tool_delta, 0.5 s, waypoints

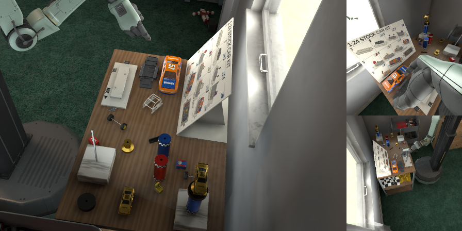R -39 859 1143, 47 79 40, 34 25 -90, 55, tips 20 4 149, 20 104 150, 8 53 90, -14 48 80. Camera 1850, 7 77 63, 100 -9 0

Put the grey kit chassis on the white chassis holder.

R493507525508471467470t501528498i502471497m500500497r500500497
